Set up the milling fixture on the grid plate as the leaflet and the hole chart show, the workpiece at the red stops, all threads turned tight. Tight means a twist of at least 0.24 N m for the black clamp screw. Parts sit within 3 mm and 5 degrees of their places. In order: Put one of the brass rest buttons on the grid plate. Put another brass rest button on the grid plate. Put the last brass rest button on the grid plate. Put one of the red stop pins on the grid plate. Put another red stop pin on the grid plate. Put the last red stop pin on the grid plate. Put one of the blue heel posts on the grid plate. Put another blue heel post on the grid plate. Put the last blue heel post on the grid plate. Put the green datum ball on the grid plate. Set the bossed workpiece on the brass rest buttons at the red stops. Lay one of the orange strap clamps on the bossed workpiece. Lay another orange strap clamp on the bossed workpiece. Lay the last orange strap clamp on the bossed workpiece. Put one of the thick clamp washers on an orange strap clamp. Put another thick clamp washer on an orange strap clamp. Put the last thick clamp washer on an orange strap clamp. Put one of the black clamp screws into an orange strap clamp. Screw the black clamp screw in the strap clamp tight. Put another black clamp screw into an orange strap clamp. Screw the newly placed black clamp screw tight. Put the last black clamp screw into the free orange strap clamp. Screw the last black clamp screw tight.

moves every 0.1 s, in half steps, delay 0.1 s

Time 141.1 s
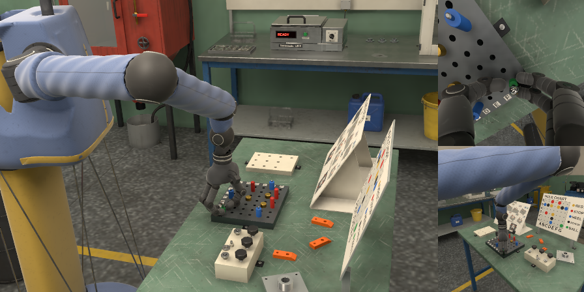C525 R481739624497600496415495448017t500479658i515518660m485518660e446597542

R498474502t500499501
R498464502t500501500
R500456500
R506442485500502500500t500502499e478466487
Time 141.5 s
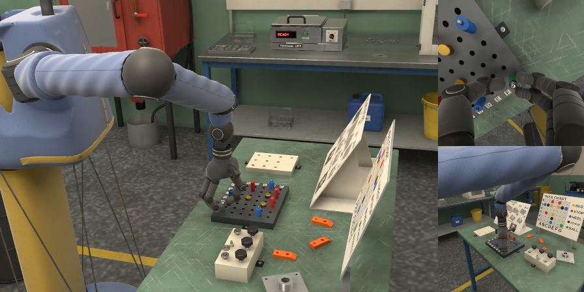C525 R481733624497600496415495448017t500479659i515518660m485518660e444593541

R513432468500506500500t500497500i500504500m500504500e463460474
R525450439500508500500t500488500i500513500m500513500e455476463
R535476417500510500500t500485501i500515500m500515500e452496455
R540492406500510500500e454506457
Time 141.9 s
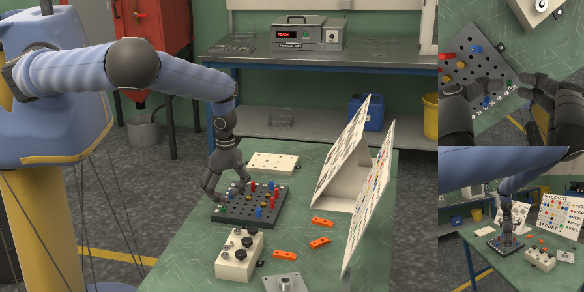C525 R486723614497600497412496452031t500472659i515526660m485526660e438587536

R539498404500510500500e459508462
R539496404500512500500
R538494407500512498500t500499499
R540496406498512498500t500500499
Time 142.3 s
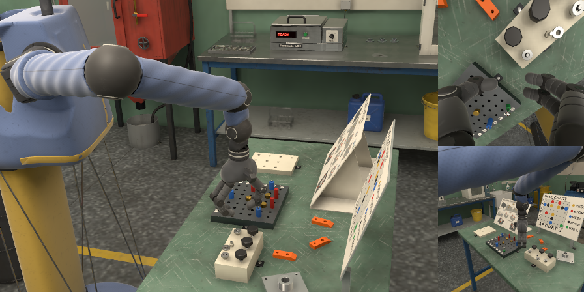C525 R496722590496600498408496460047t500464659i515534660m485534660e426589526

R539496404498512498500e474510478
R538496407500512498500e477506481
R538496407499512496500e481510485
R540496406497512496500e486510488
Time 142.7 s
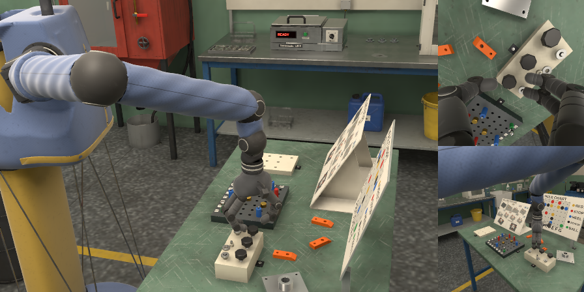C525 R505722569497600499405497469047t500464659i515534660m485534660e420590522

R538496407498512498500e493510493
R540494406500512498500e494528489
R540496406500512498500e494538487
R538500407498510498500
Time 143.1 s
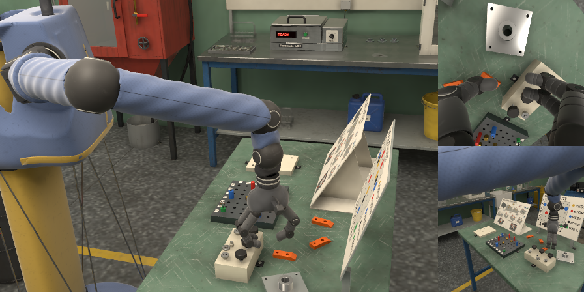C525 R513722550497600500403497477047t500464659i515534660m485534660e419593520

R536504411497510496500
R529524428497508496500
R520544448498506498500
R512544474498504498500
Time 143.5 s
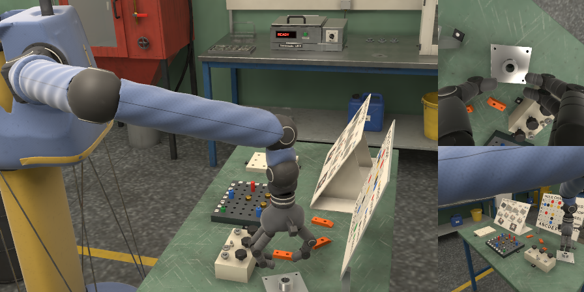C525 R520726532498600500401498483047t500464659i515534660m485534660e420598519

R503534495
R497518505e504524499
Re504520499
hold
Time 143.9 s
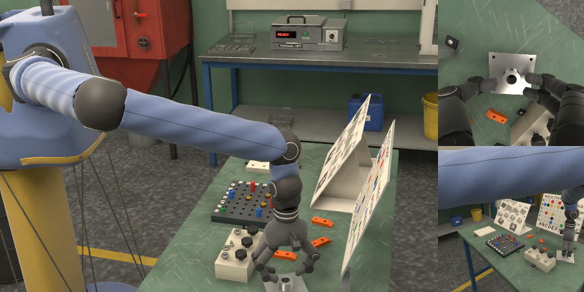C525 R521733530499600499401499484047t500464659i515534660m485534660e422603520

hold
hold
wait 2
R499494504
hold
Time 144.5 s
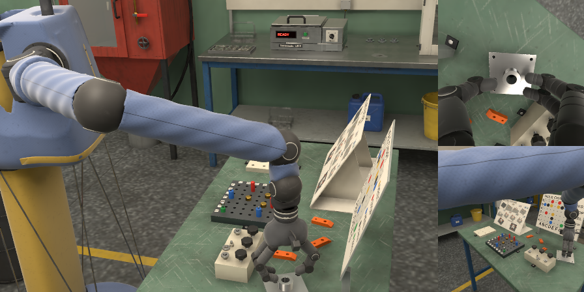C525 R521733530499600499401499484047t500464659i515534660m485534660e421603519

hold
hold
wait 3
R498512502
R498526500500502500500
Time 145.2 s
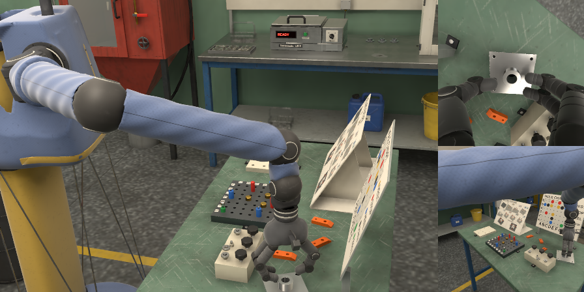C525 R521733530499600499401499484047t500464659i515534660m485534660e421603519

R498530500
R500526502
R498520502
R496512503
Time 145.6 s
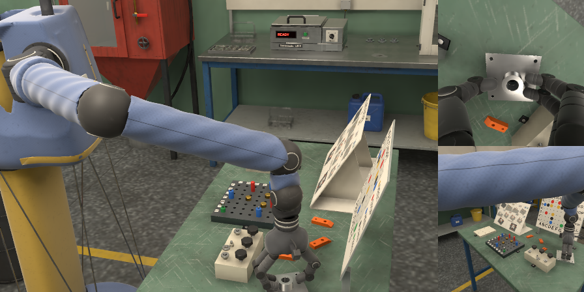C525 R522740530499600499401499485047t500464659i515534660m485534660e423607520

hold
R498498502
Rt500503500i500496500m500496500
Rt500504500i500495500m500495500
Ri500495500m500495500
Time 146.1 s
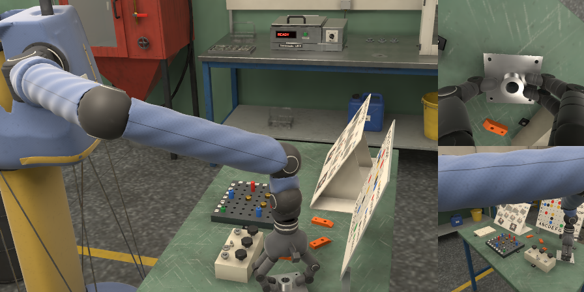C525 R521742530499600499401499485046t500465659i515533660m485533660e423608520

Rt500506500i500495500m500495500
Ri500495500m500495500
Ri500495500m500495500
Rt500503500i500500501m500500501
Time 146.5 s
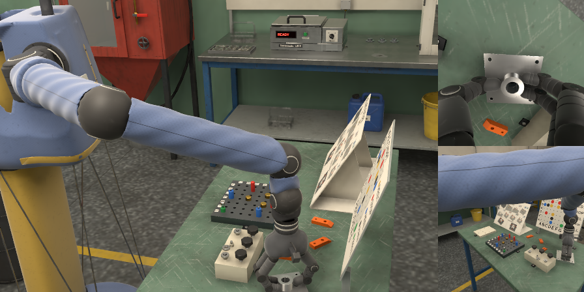C525 R521742530499600499401499485033t500471658i515527660m485527660e423608520

Rt500500499i500498499m500499499
Rt500505497i500494497m500494497
Rt500510494i500490495m500490495
Rt500511495i500489496m500489496
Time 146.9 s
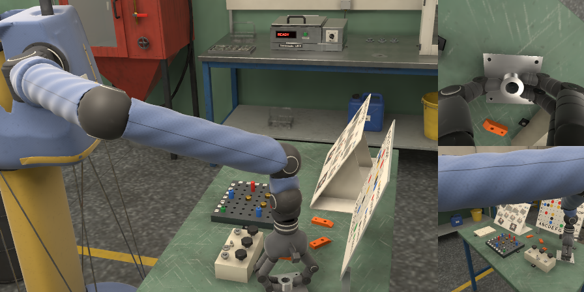C525 R521742530499600499401499485030t500473658i515525659m485525659e423608520

Rt500512495i500488496m500488496
hold
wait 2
R498486502
R498474502501500496500
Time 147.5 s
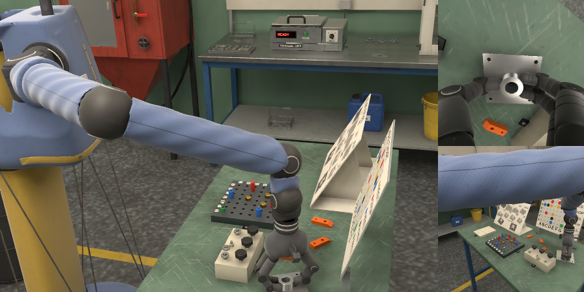C525 R521742530498600499401498485029t500473658i515524660m485524660e423608520

R498460502
R496450503
R497428505
R496414511500502500500e496464503
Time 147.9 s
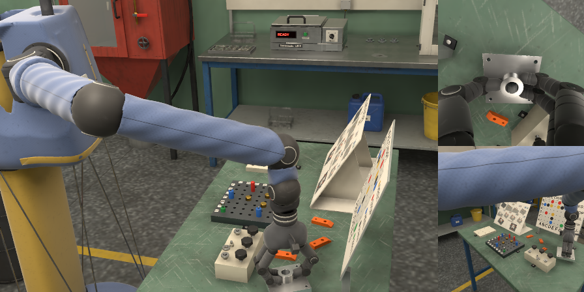C525 R521734530500600500401500485029t500473658i515524661m485524660e420605519

R494416535500506502500
R492430564500510502500
R490456589500510500500
R488482601500510500500
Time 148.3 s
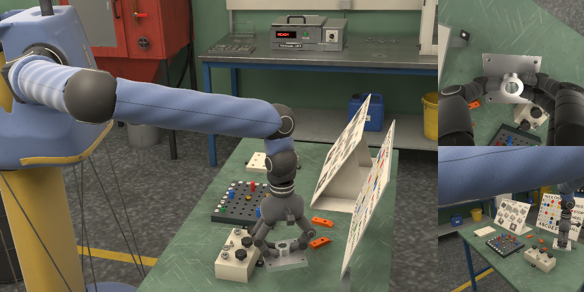C525 R520718540500600500400500490029t500473658i515524661m485524660e418597518

R486494604500512502500e527500518
R487494605500514502500e530496522
R487494605500514500500
R487494605500512500500
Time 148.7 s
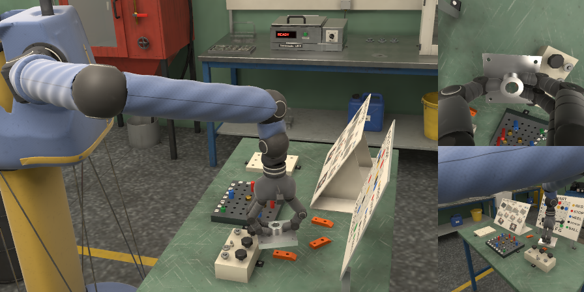C525 R517718564500600499400500501029t500473658i515524661m485524660e423596522

R487492605502512502500
R486494604502514502500e537506526
R486494604500514500500e537502528
R487494605500512500500e540502532
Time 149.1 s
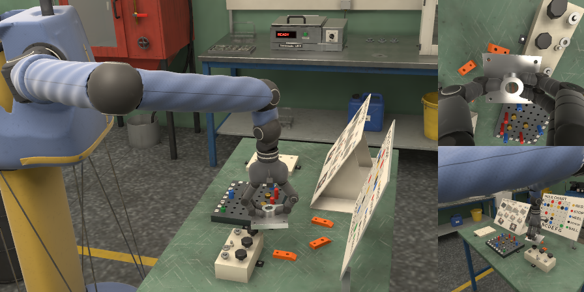C525 R515718584500600499401500510029t500473658i515524661m485524660e428597526

R486494604502512500500e543502538
R486494604502514500500e543500540
R487494605502514500500e547478551
R487494605500512502500e550476557
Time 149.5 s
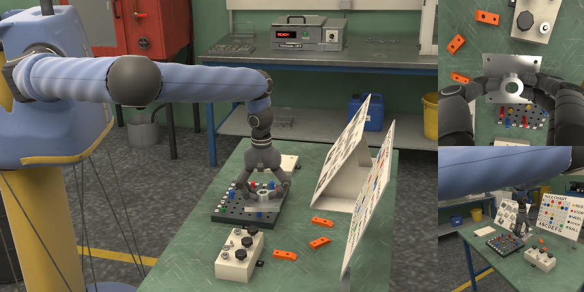C525 R512718606500600499402501520029t500473658i515524661m485524660e438596534

R486492604500510502500e547490553
R486496602502510500500e545502551
R486504591502510500500
R488512577500508500500t500511496i500488494m500488494
